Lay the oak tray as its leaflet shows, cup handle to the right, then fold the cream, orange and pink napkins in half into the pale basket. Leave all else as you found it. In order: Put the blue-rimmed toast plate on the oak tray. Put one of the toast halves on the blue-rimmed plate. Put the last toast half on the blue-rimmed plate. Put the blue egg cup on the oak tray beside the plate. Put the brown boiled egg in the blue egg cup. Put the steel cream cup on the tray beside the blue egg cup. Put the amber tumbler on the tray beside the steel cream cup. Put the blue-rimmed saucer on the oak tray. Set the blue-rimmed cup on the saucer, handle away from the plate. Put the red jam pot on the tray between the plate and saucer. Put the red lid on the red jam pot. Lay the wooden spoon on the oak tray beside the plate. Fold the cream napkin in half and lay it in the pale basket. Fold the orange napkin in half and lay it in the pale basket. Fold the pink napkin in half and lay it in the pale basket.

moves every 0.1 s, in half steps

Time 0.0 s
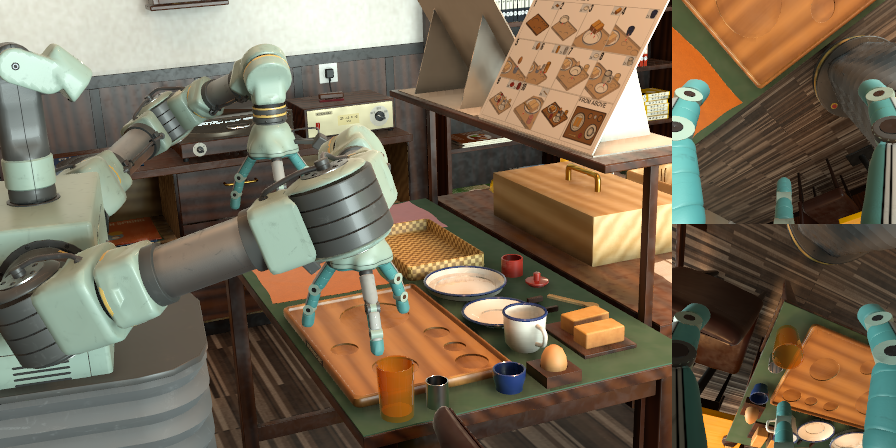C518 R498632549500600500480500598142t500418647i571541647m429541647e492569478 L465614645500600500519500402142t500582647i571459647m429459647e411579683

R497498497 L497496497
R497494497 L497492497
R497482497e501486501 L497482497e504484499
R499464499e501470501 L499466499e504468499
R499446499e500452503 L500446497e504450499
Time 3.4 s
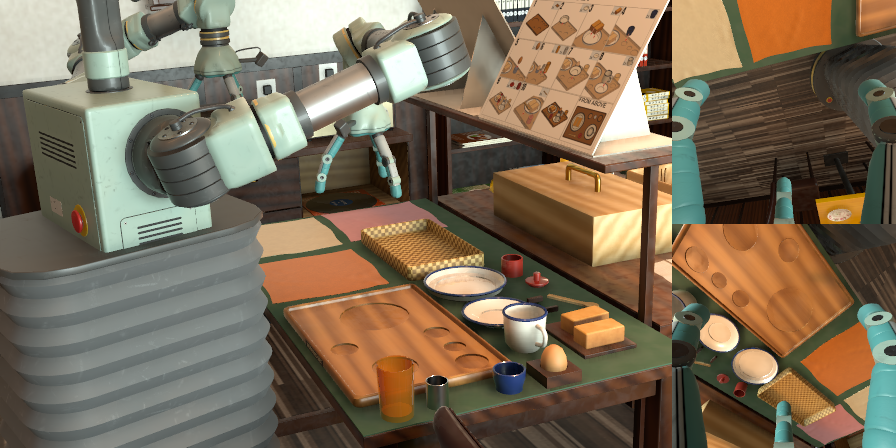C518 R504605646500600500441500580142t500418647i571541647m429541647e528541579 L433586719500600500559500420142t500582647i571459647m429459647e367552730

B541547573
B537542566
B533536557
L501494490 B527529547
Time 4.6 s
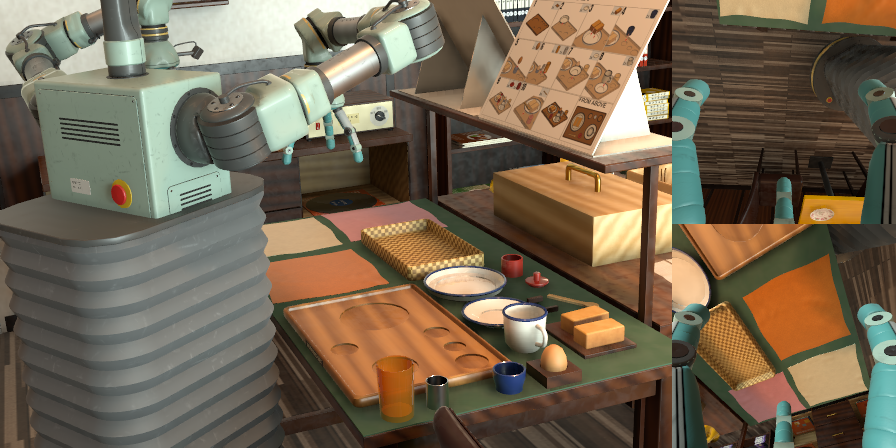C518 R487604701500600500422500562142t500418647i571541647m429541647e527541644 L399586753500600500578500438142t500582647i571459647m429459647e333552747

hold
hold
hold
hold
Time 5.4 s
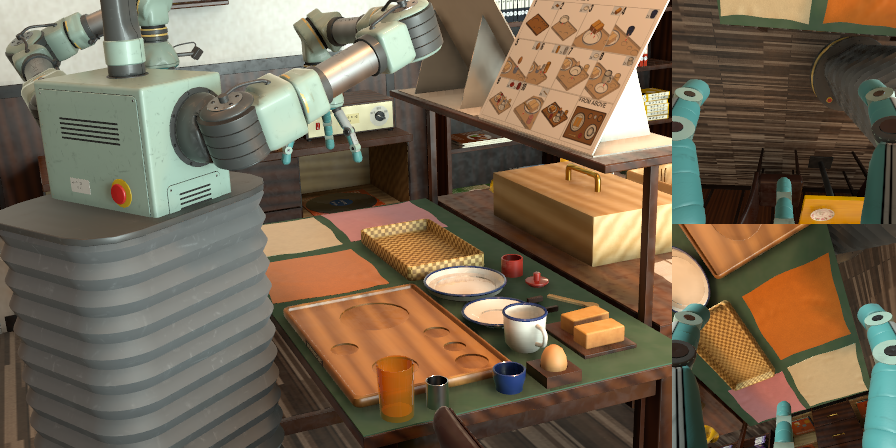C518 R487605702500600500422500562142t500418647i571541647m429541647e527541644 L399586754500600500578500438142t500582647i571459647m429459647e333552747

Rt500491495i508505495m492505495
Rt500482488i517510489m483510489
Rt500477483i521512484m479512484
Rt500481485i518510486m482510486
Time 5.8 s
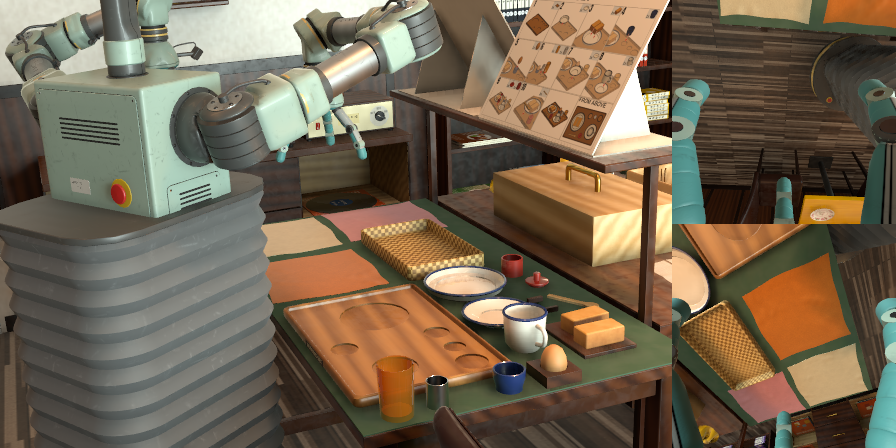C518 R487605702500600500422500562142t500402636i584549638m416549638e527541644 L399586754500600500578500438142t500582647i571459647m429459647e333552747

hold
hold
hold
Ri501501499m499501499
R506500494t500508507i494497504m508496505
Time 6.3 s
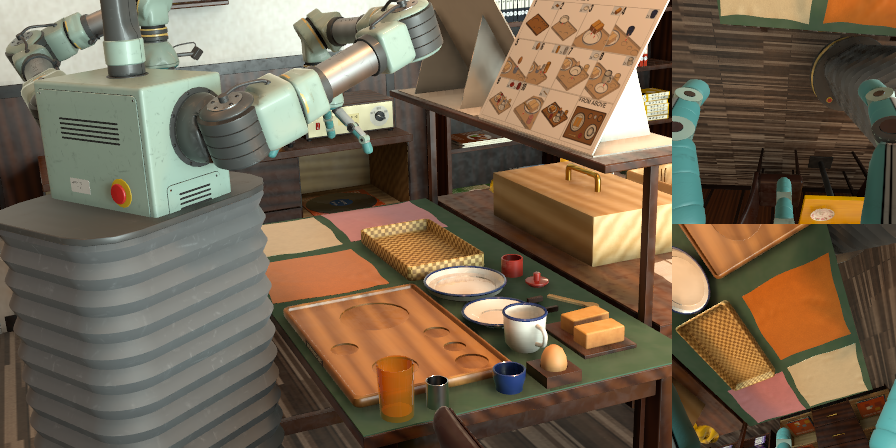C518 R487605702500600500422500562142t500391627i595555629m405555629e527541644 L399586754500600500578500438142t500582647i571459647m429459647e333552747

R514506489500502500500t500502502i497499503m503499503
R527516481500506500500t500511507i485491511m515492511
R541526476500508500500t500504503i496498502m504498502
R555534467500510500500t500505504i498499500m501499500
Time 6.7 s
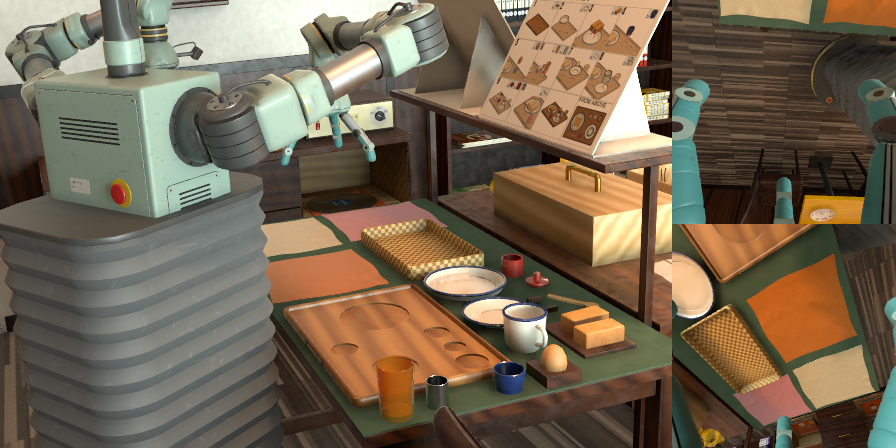C518 R491607700500600500423500564142t500400634i585549637m416549637e530543642 L399586754500600500578500438142t500582647i571459647m429459647e333552747

R569542461500512500500i501500499m499500499
R577548456500514500500m500500499
R586554453500516500500
R589558450500516500500
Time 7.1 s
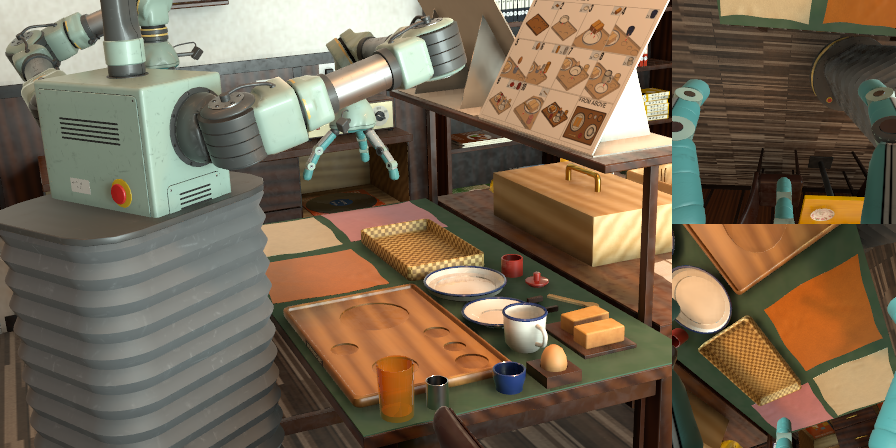C518 R504616694500600499429500570142t500401635i586549636m415549635e536548633 L399586754500600500578500438142t500582647i571459647m429459647e333552747

R590558449500516500500
R590558449501516499500
R590558449501516499500
R592558450501516499500
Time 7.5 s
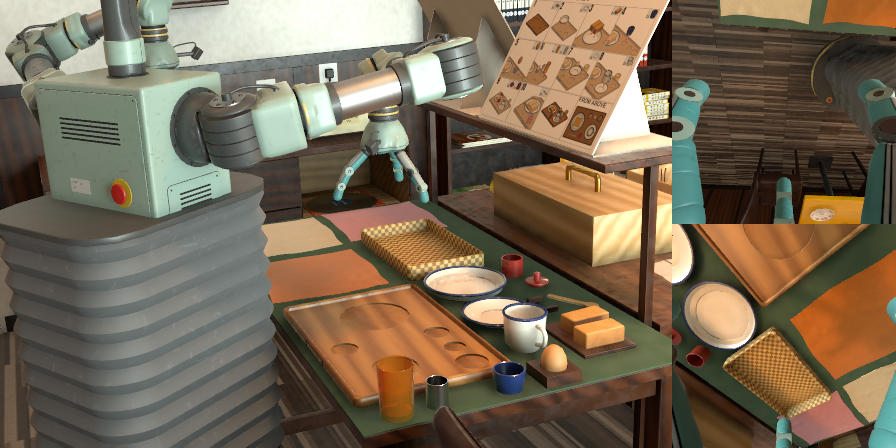C518 R519625686500600500435500576142t500401635i586549636m415550635e541555621 L399586754500600500578500438142t500582647i571459647m429459647e333552747

R592558450500516500500
R590556451500518500500
R586554453500516500500
R577550456500516500500
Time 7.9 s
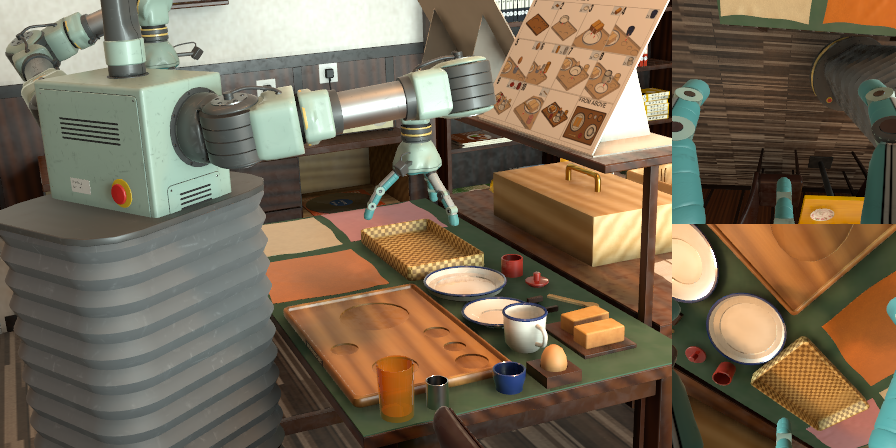C518 R533635679499600500442500582142t500401635i586549636m415550635e544561611 L399586754500600500578500438142t500582647i571459647m429459647e333552747

R566542461501512499500
R554534469500510497500
R541526476500508497500
R528518483e500502494
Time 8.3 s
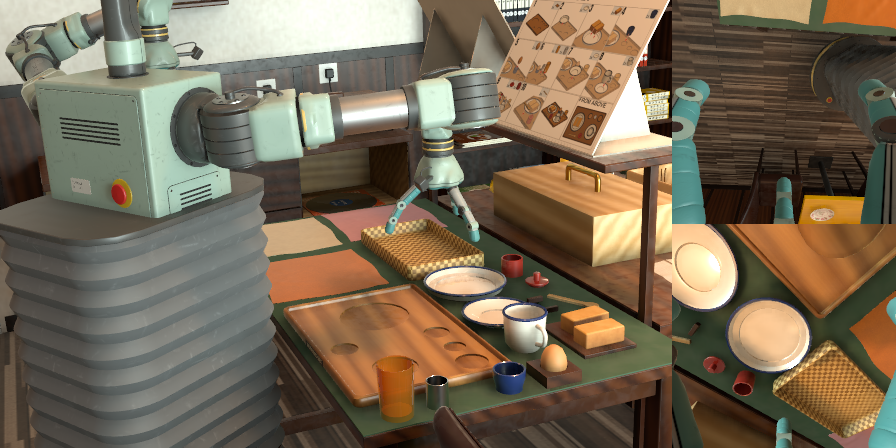C518 R542641674500600500447500585142t500401635i586549636m415550635e545565606 L399586754500600500578500438142t500582647i571459647m429459647e333552747

hold
hold
hold
hold
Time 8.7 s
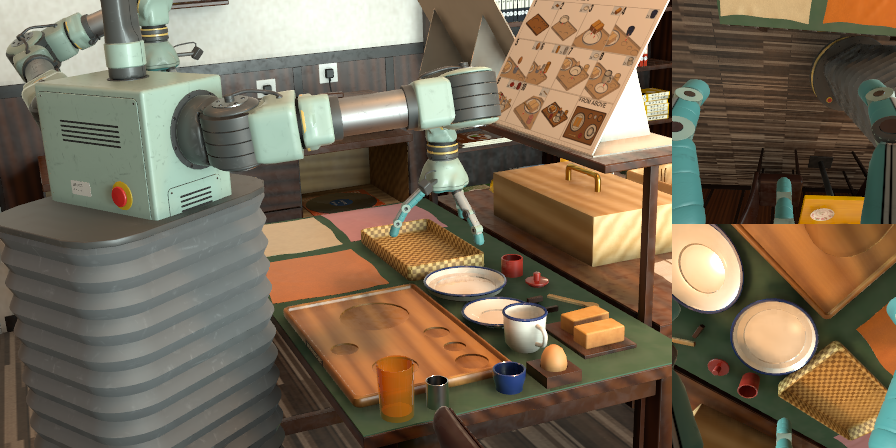C518 R543642673500600500448500585142t500401635i586549636m415550635e545564605 L399586754500600500578500438142t500582647i571459647m429459647e333552747

hold
hold
hold
R497496497
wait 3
R500498500500496500500t500504503i497498502m502498503
R503500500500490500500t500503502i494497504m503498502
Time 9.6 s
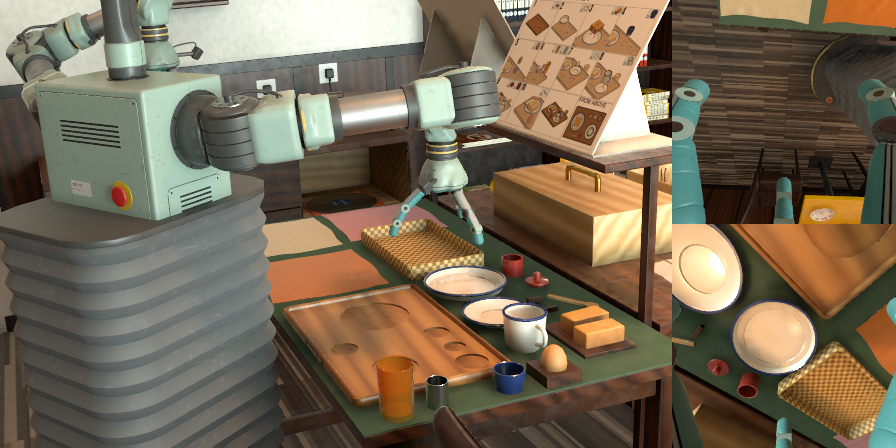C518 R543641673500600500448500585142t500401636i586549636m415549636e545564605 L399586754500600500578500438142t500582647i571459647m429459647e333552747

R504504501500482500500t500510505i484491508m513492507
R504508501500476500500t500502501i496498502m503498502
R504512504500468500500t500508504i490494505m510494506
R507514504500464500500t500497499i507504496m495503498
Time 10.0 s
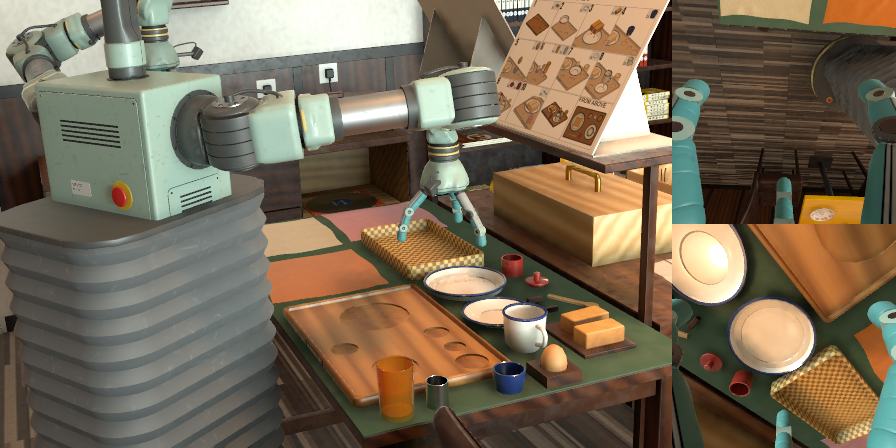C518 R544643674500600500438500578142t500408639i576544641m422545640e545565606 L399586754500600500578500438142t500582647i571459647m429459647e333552747

R510514507500458500500t500501501i498499501m502499501
R510514507500456500500t500495498i508505496m493504497
R510516507500454500500
R510516507500456500500
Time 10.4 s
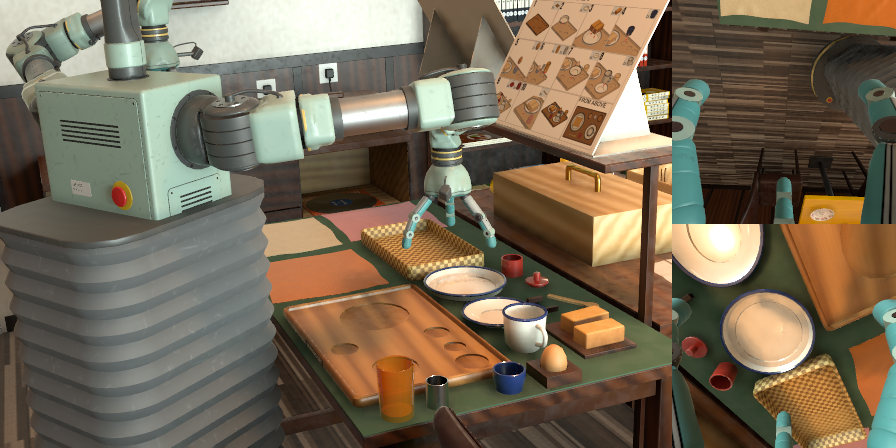C518 R546645675500600500421500562142t500406639i580546640m418547639e545565608 L399586754500600500578500438142t500582647i571459647m429459647e333552747

R510516507500456500500m499501499
R510516507500456500500
R510516507501454501500
R510516507501454501500
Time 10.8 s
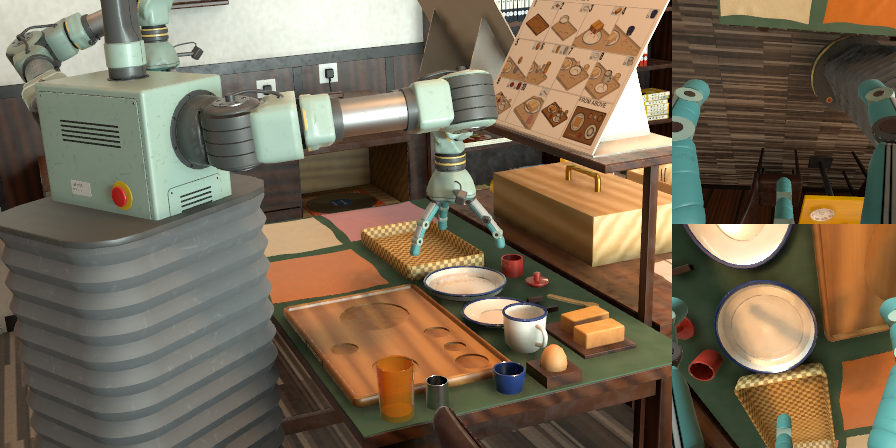C518 R548648677500600500408500540142t500404638i582548639m418548638e545567610 L399586754500600500578500438142t500582647i571459647m429459647e333552747

R510516507500456500500
R510516507501456499500
R510516507501456499500
R509516506500454500500
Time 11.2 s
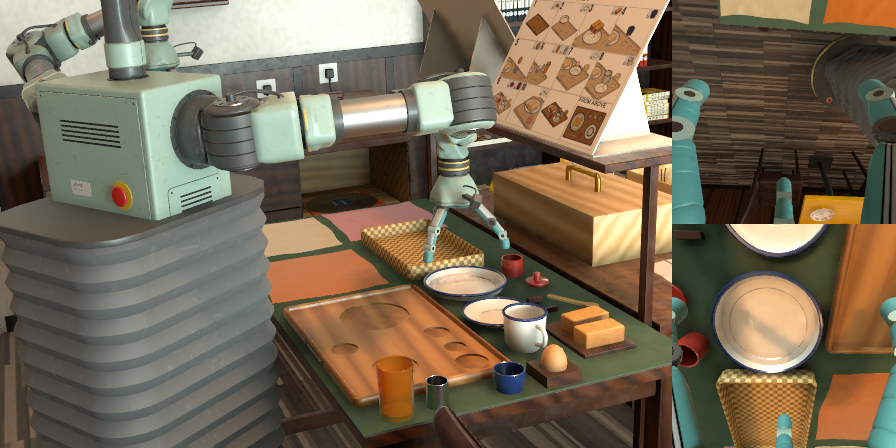C518 R549651678500600500401500516142t500404638i582548638m418548638e545568612 L399586754500600500578500438142t500582647i571459647m429459647e333552747

R509516506500454500500
R510516507500454500500
R510516507500456500500
R510516507500456500500
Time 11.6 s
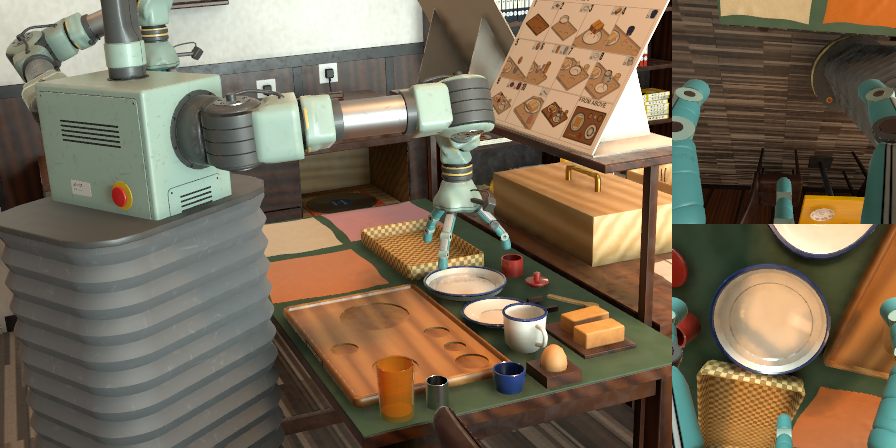C518 R551654680500600500400500490142t500404638i582548638m418548638e544569614 L399586754500600500578500438142t500582647i571459647m429459647e333552747

R510516507500458500500
R509516506501458499500
R509514506501462499500
R507510504501468499500
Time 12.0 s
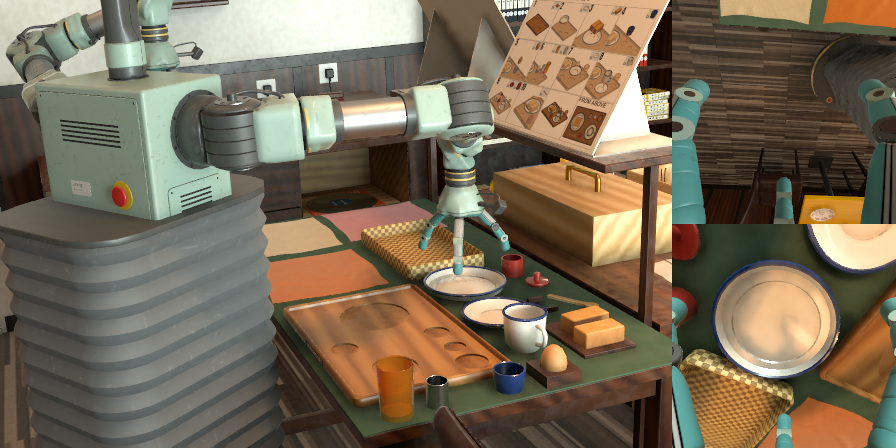C518 R552657681500600500405500470142t500404638i582548638m418548638e544571616 L399586754500600500578500438142t500582647i571459647m429459647e333552747

R506506503500476500500
R504504501500482500500
R503502500500488500500
hold
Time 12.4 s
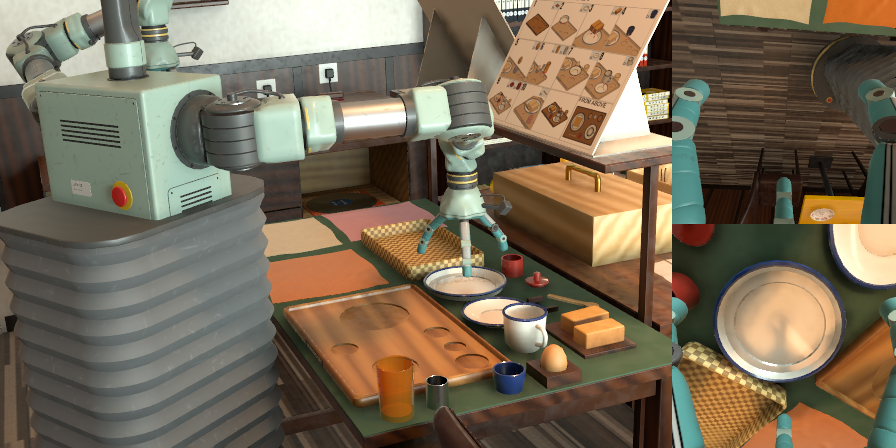C518 R554659682500600500410500456142t500404638i582548638m418548638e544571617 L399586754500600500578500438142t500582647i571459647m429459647e333552747

hold
hold
hold
R499502499
R499508501
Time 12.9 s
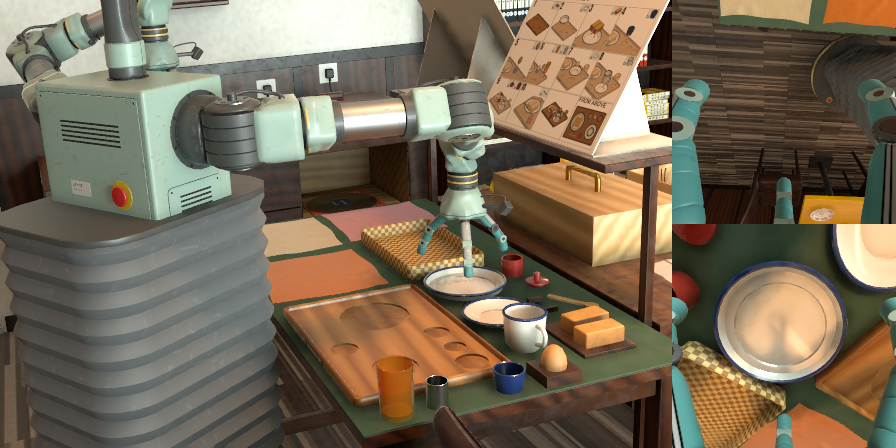C518 R554659682500600500410500455142t500404638i582548638m418548638e544571618 L399586754500600500578500438142t500582647i571459647m429459647e333552747

R499516501
R500520503
R499524501
R501526501
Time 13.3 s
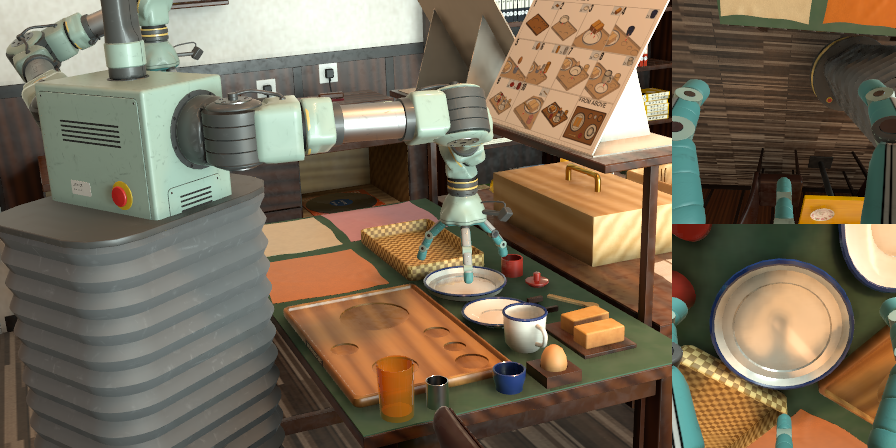C518 R554663683500600500410500455142t500404638i582548638m418548638e543574619 L399586754500600500578500438142t500582647i571459647m429459647e333552747

R500530500
R500532500
R499532499
R499530499
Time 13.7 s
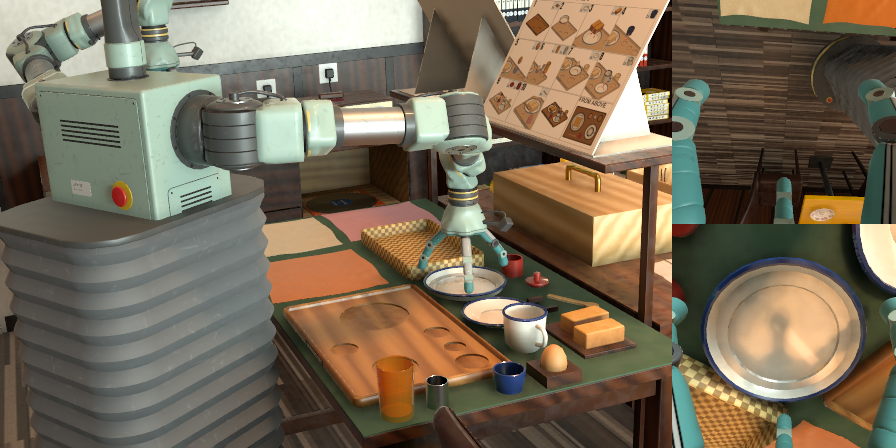C518 R554668683500600500410500456142t500404638i582548638m418548638e543577620 L399586754500600500578500438142t500582647i571459647m429459647e333552747

R499528499
R499524499
R500520497
R500514497
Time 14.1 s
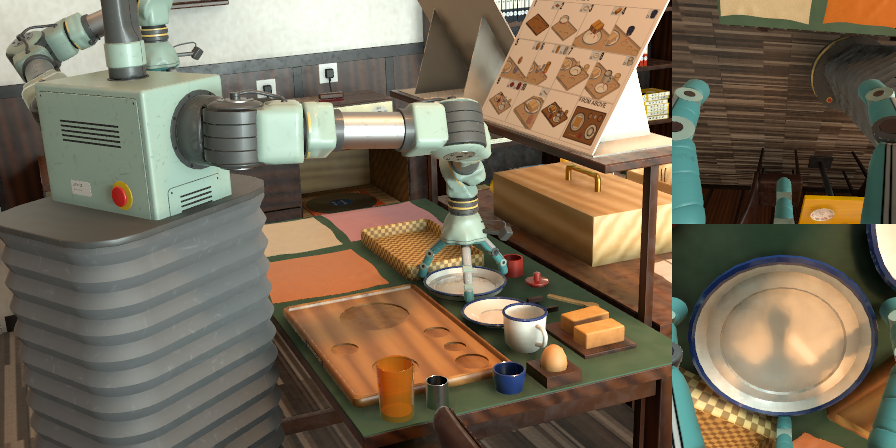C518 R554672683500600500410500456142t500404638i582548638m418548638e542580621 L399586754500600500578500438142t500582647i571459647m429459647e333552747

R499508499
hold
hold
hold
Rt500505503i496497503m504497503
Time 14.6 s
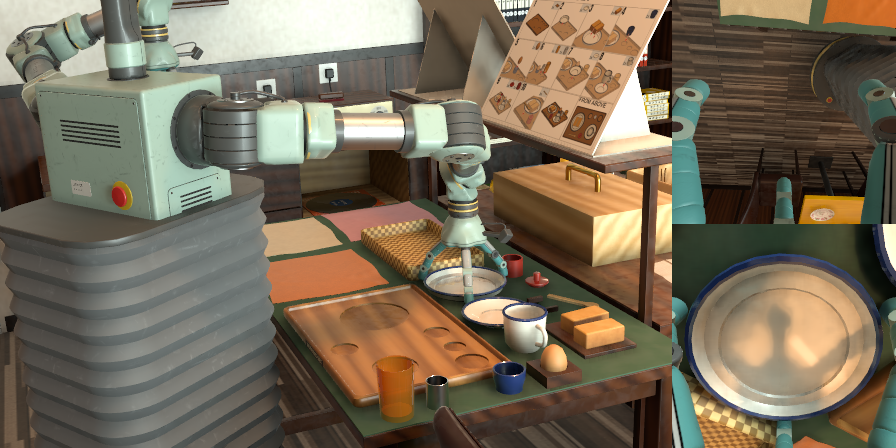C518 R554673683500600500410500456142t500404638i582548638m418548638e542581622 L399586754500600500578500438142t500582647i571459647m429459647e333552747

Rt500513508i489494508m511494508
Ri489494508m511494508
Rt500510506i490495506m510494506
Rt500501499i495497502m504497501
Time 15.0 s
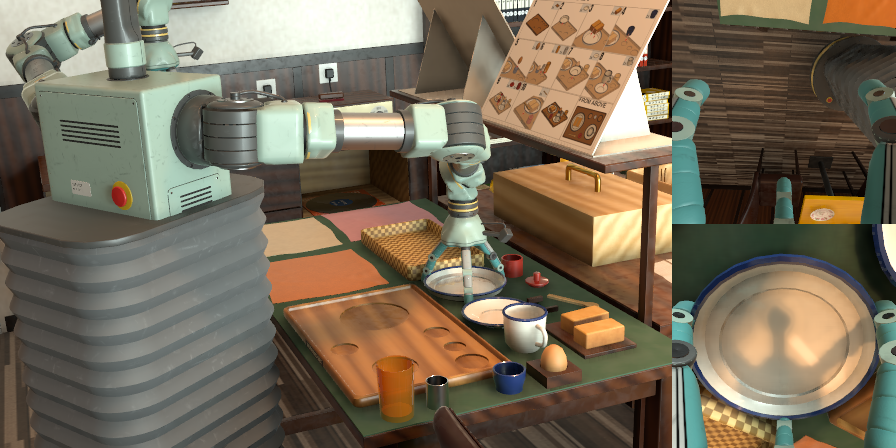C518 R554673683500600500410500455142t500413644i577545643m424544644e542581622 L399586754500600500578500438142t500582647i571459647m429459647e333552747

R500500497501500501500t500507502i486491505m512492504
Rt500515504i477487507m521488507
Rt500516505i477487507m521488507
Ri479488507
Ri480487507m521489507
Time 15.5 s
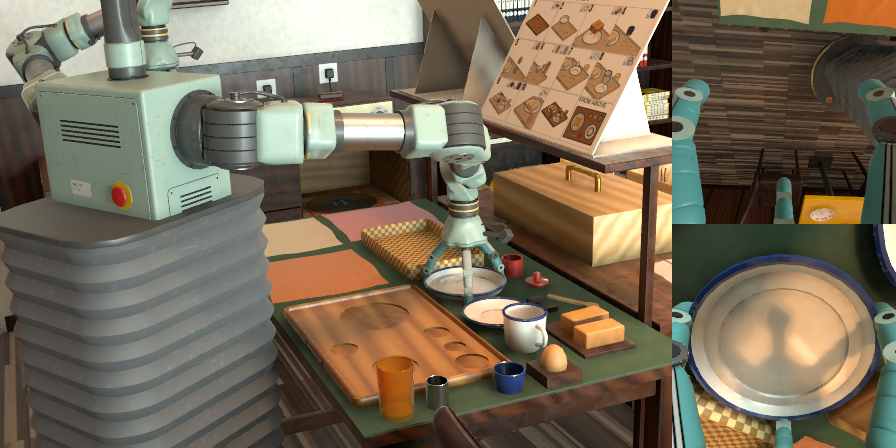C518 R554673683500600500410500455142t500414643i574543644m425543644e542581621 L399586754500600500578500438142t500582647i571459647m429459647e333552747

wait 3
R499490499
R497482497
R499470499
R497460497e501470499
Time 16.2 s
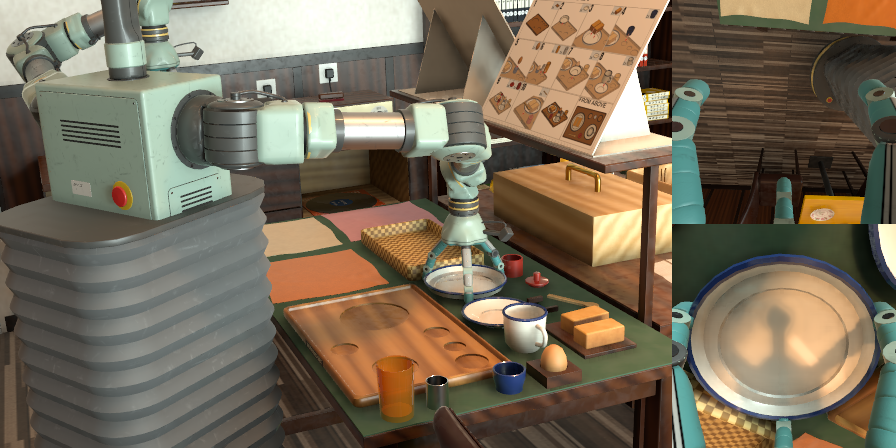C518 R554672683499600500410500456142t500414643i574543644m425543644e542580621 L399586754500600500578500438142t500582647i571459647m429459647e333552747

R496448496e503466494
R490442493e504464490
R476444482e507468479
R459452471e508468469
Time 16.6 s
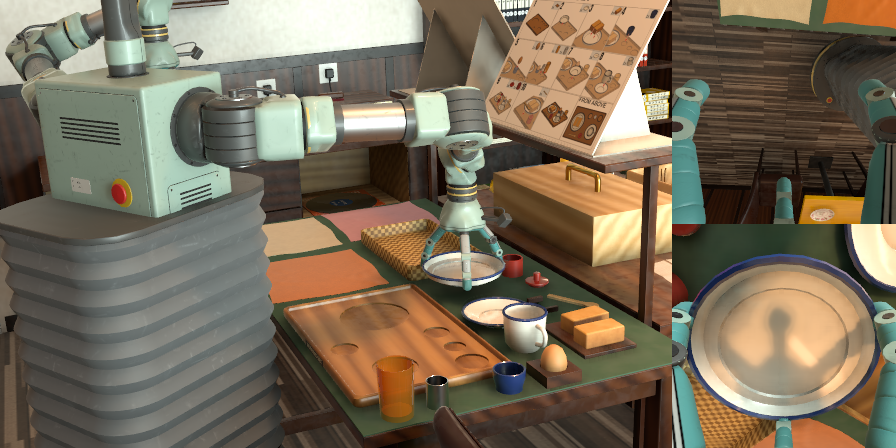C518 R553664682500600500410500455142t500414643i574543644m425543644e543574618 L399586754500600500578500438142t500582647i571459647m429459647e333552747

R442466459
R432480452
R426490450t500515505i481486507m520489507
R425494448
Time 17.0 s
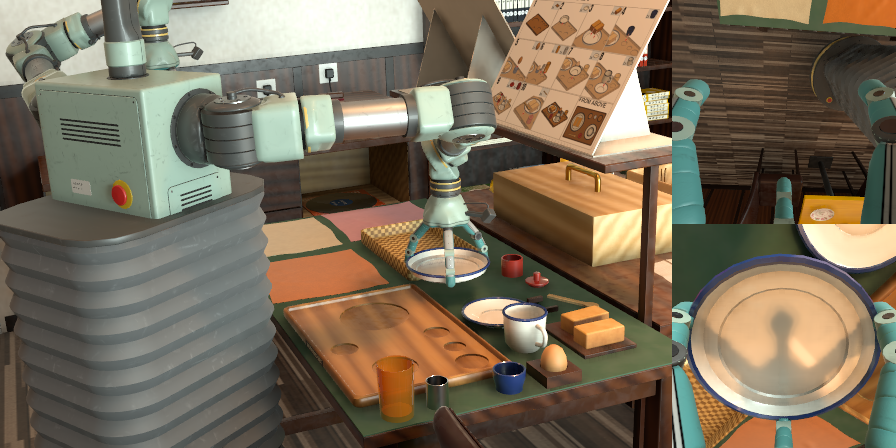C518 R543660675500600500410500456142t500414643i574543644m425542644e545570611 L399586754500600500578500438142t500582647i571459647m429459647e333552747

R423496450
R422498448
R422498448
R422496448
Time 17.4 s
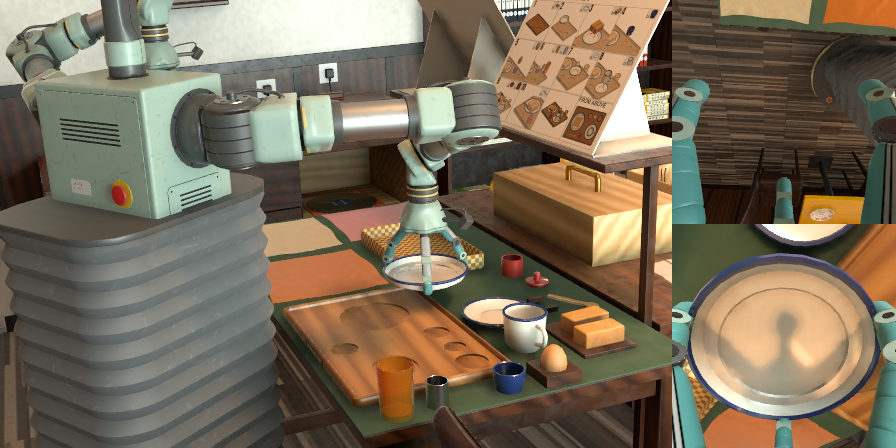C518 R531660667500600500410500456142t500414643i575542644m426542644e545570605 L399586754500600500578500438142t500582647i571459647m429459647e333552747

R425496448
R425496448
R426500450e500502489
R428502451
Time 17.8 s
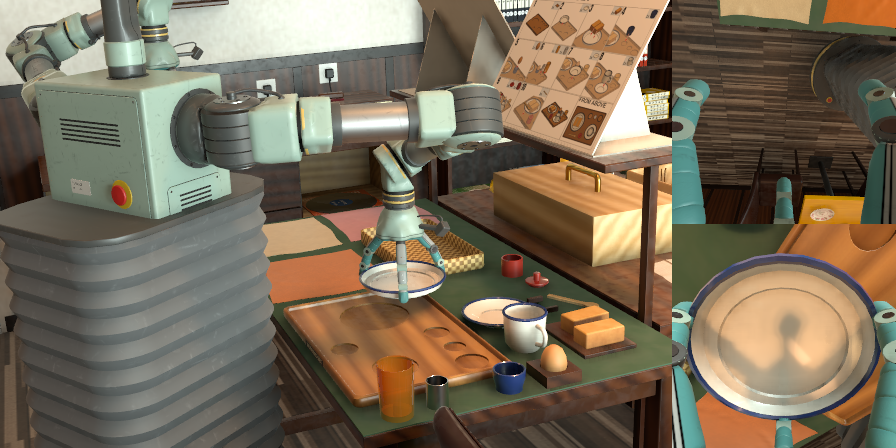C518 R519660659500600500410500456142t500414643i575542644m426543644e546571601 L399586754500600500578500438142t500582647i571459647m429459647e333552747

R436508457
R445516462
R456522468
R464524473
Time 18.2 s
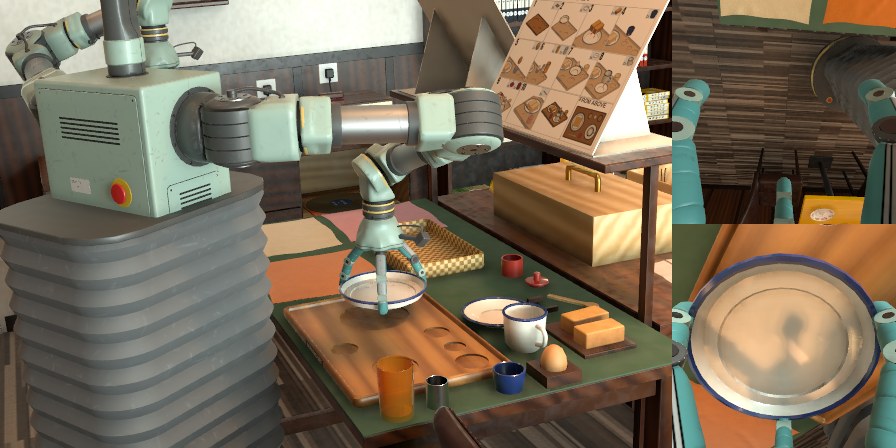C518 R510663653500600500410500456142t500414643i575542644m426543644e546573600 L399586754500600500578500438142t500582647i571459647m429459647e333552748

R474520480
R482516485i481487507m518489507
R487508490
hold
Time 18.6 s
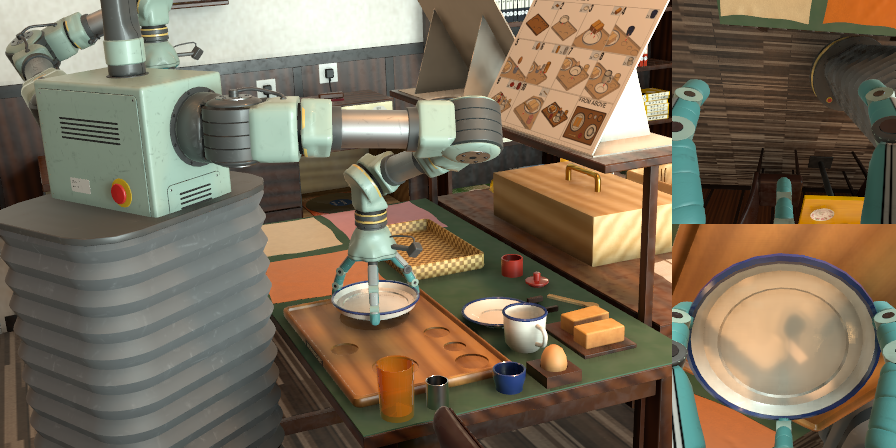C518 R507666650500600500410500456142t500414643i575542644m425542644e545576600 L399586754500600500578500438142t500582647i571459647m429459647e333552748

hold
R499498499
hold
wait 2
R499502499t500516505m518489506
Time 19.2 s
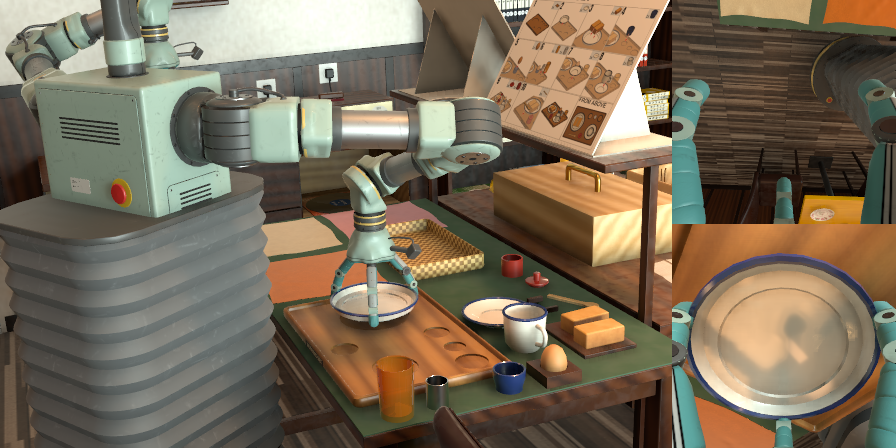C518 R506667650499600500410500456142t500414643i575542644m425542644e545576600 L399586754500600500578500438142t500582647i571459647m429459647e333552748

R499506499
R499512499
R499514499
R499516499
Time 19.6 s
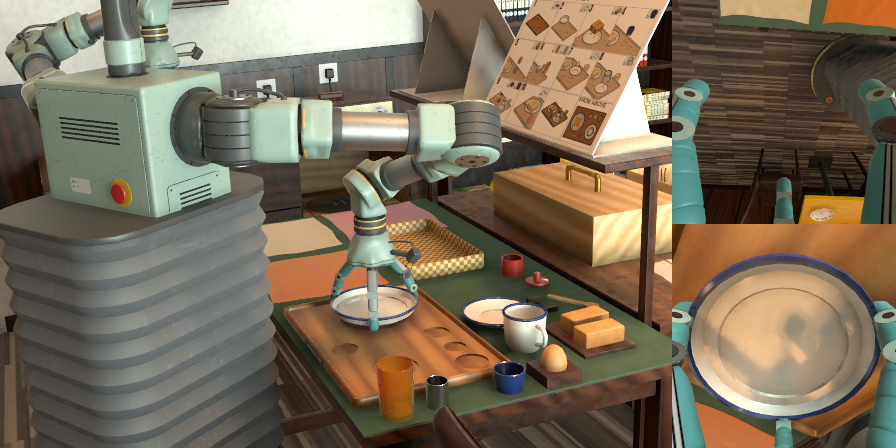C518 R506669650499600500410500455142t500414643i575542644m426542644e545578600 L399586754500600500578500438142t500582647i571459647m429459647e333552748

R499516499
R499512499
R499508499
R499504499
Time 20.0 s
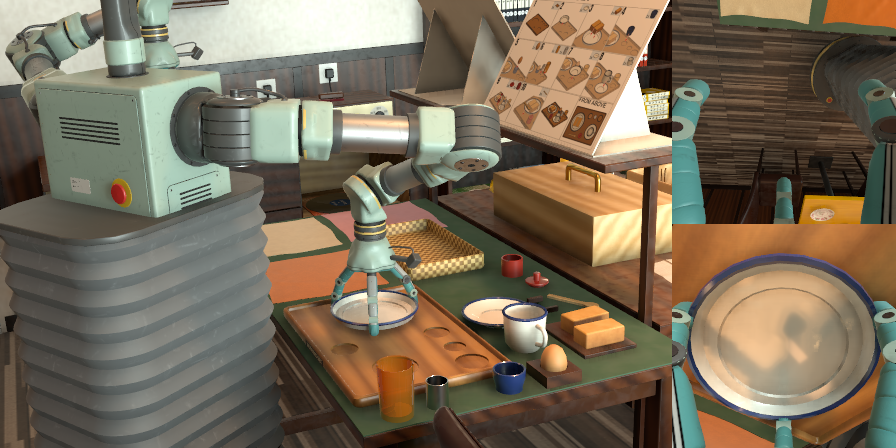C518 R506671650499600500410500455142t500414643i575542644m426542644e545579601 L399586754500600500578500438142t500582647i571459647m429459647e333552748

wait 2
Rt500513505i486490506m513492505
Rt500504502i495497502m504497502
Rt500499500i501500500m499500500
Rt500498499i502501499m498501499
R500500497t500497498i502501498m497502498
Rt500496497i503502497m497502497
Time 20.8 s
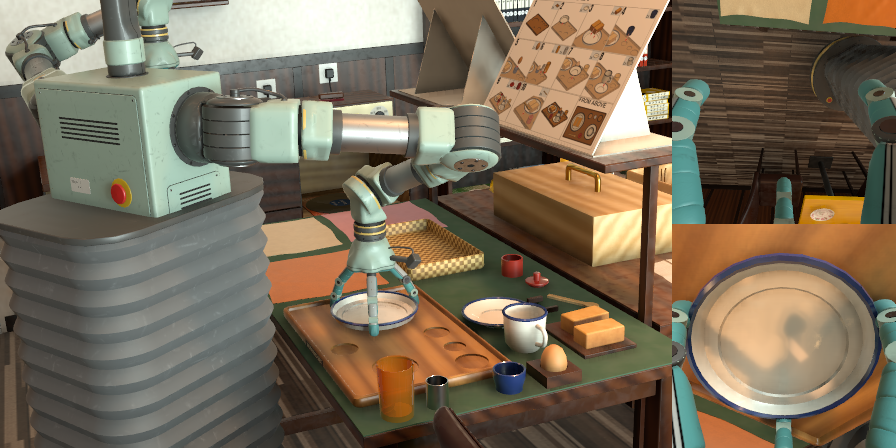C518 R506671650500600500410500455142t500411642i578544642m423544642e545580601 L399586754500600500578500438142t500582647i571459647m429459647e333552748

Rt500491493i507505493m492505493
Rt500492495i509506493
Rt500495497i505504496m495503497
R499498499t500499500i501501499
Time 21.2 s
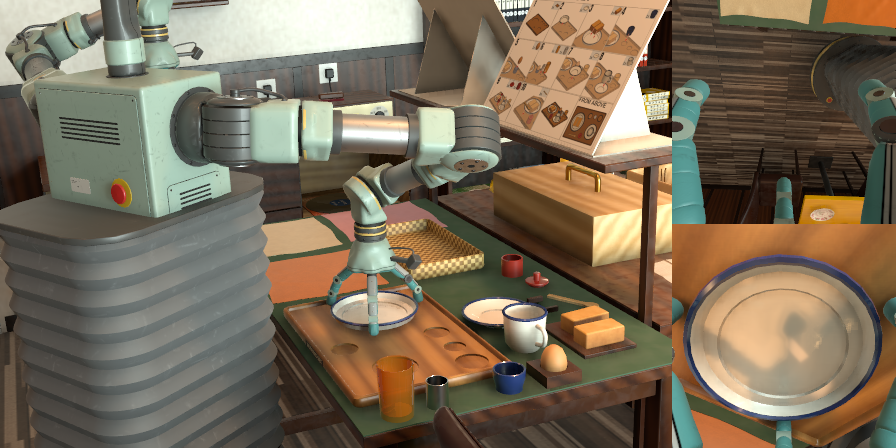C518 R506672650499600500410500455142t500402636i585549636m416548637e545580601 L399586754500600500578500438142t500582647i571459647m429459647e333552748

Rt500501501i499500501
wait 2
R499484499
R499470499
R501448499e503466494
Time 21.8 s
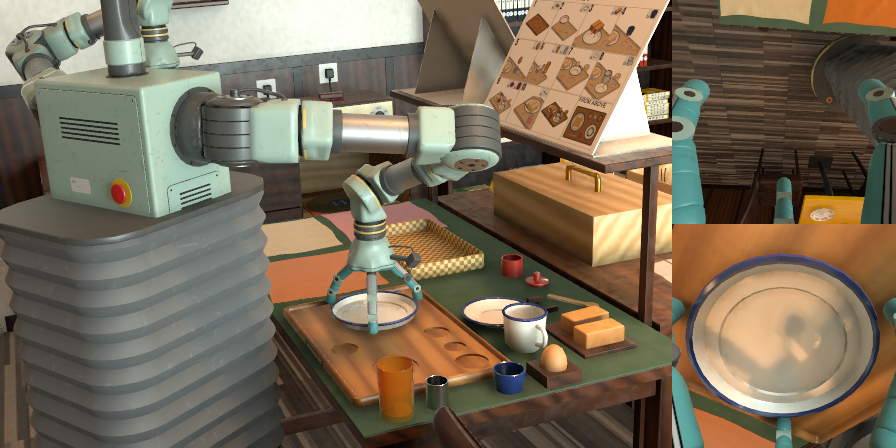C518 R506670650499600500410500455142t500403637i584549637m416548637e545579601 L399586754500600500578500438142t500582647i571459647m429459647e333552748

R503438497e503458491
R503448497
hold
hold
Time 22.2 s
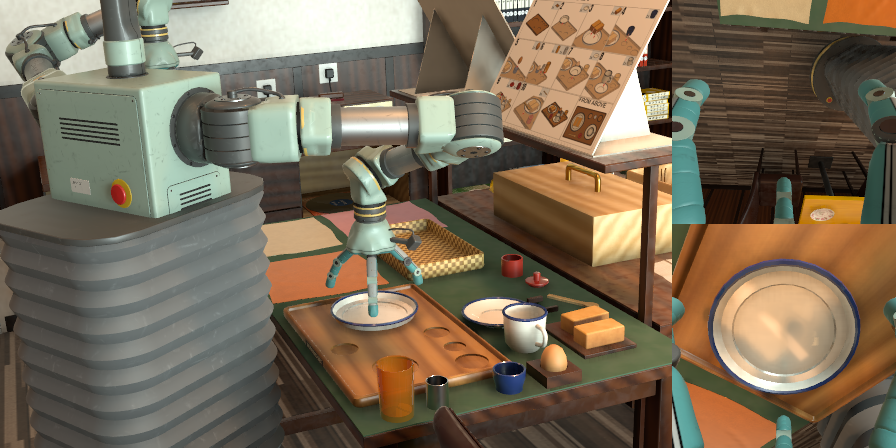C518 R506662650500600500410500455142t500403637i584549637m416548637e546573599 L399586754500600500578500438142t500582647i571459647m429459647e333552748

hold
hold
R518470498500494500500t500504503i497498502m504498503
R538442498500486500500t500512508i491494508m511494508
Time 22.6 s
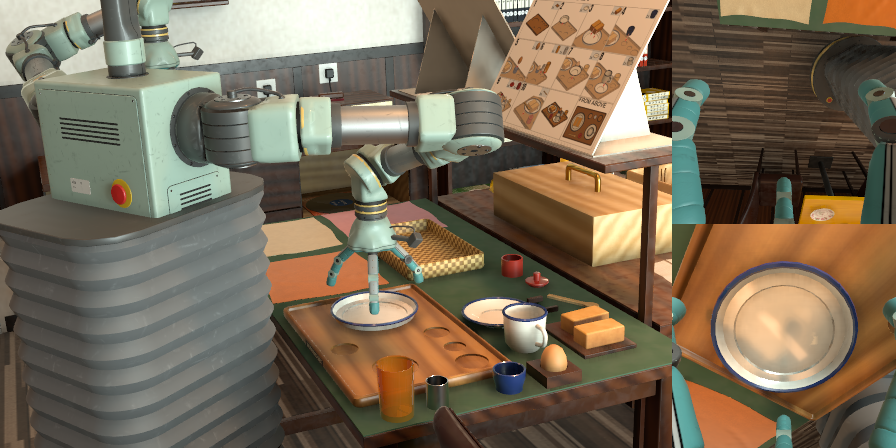C518 R508660650499600500411500454142t500405638i583548637m417547638e546573599 L399586754500600500578500438142t500582647i571459647m429459647e333552748

R562420500501480499500t500512508m511494508
R576418497501476499500t500511507i491495507m511494507
R586430492500474500500t500509503i488494505m510494504
R589444487500474500500t500508502i488493503m510494502
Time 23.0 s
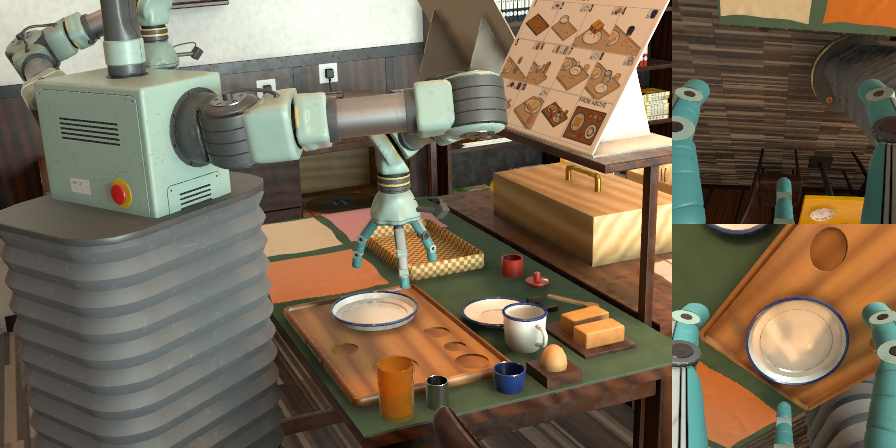C518 R520648650500600501418500443142t500419647i571541646m431540646e545564590 L399586754500600500578500438142t500582647i571459647m429459647e333552748

R582462485500468500500t500507500i490494501m510494500
R573476483499464499500i489494500m510494500
R569486481499458499500t500504500i490494500m510495500
R573492480499456499500t500509500i490495500m505498500
